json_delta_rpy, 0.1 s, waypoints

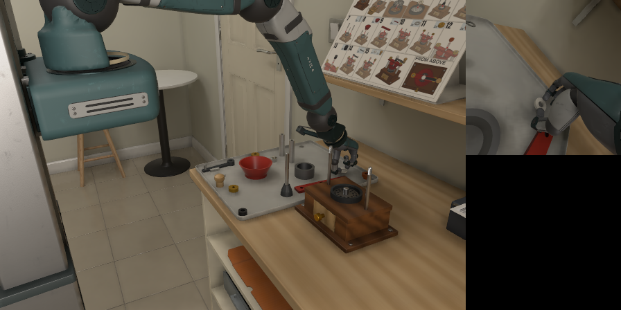R 721 83 10, 5 0 -100, 99 10 5, 11, tips 18 28 107, 18 64 108, 6 44 67. Base. Camera -37 -667 525, 42 81 -40, 88 -48 -4

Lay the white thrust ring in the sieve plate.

{"arm": {"position": {"x": -19.1, "y": -35.1, "z": 50.0}, "grip": 0.08, "thumb": {"thumb_x": 0.1, "thumb_y": 1.8, "thumb_z": -1.3}, "index": {"index_x": 0.6, "index_y": -4.4, "index_z": -1.2}, "middle": {"middle_x": 0.0, "middle_y": 0.0, "middle_z": -2.3}}}
